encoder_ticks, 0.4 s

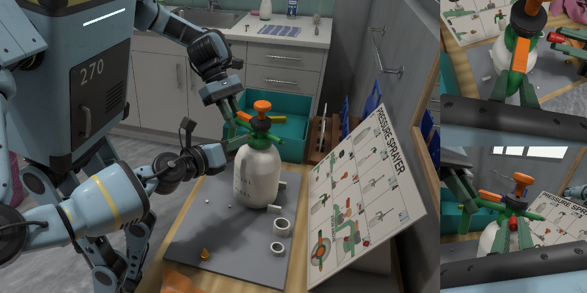R joints 45 44 -60 113 -10 -2 -153, 467 -39 221, 55 84 -1, 72 -47 51, 14. L joints 65 36 -67 130 -146 81 49, 431 66 207, 55 -34 -76, -53 -85 0, 21. Torso joints 492. Base. Camera 610 -708 651, -23 80 -55, 96 29 1
2561,2546,1360,3338,1934,2027,313,14,2789,2463,1291,3529,387,2972,2605,21,492,0,0,2048

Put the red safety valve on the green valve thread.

2575,2531,1349,3327,1934,2020,315,0,2788,2463,1289,3528,385,2970,2604,8,491,0,0,2048
